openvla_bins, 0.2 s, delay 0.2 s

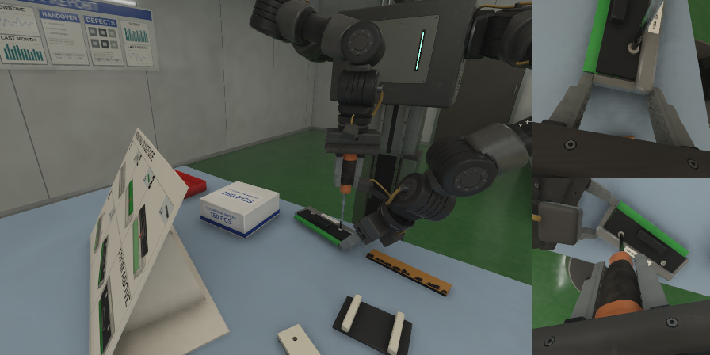R 187 9 634, -1 93 36, -99 -5 12, 29. L 212 150 649, -36 55 75, 82 -20 53, 58. Base. Camera 392, 0 -93 -36

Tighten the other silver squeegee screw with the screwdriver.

127 128 129 128 213 160 1 128 128 128 128 128 128 111 128 128 128
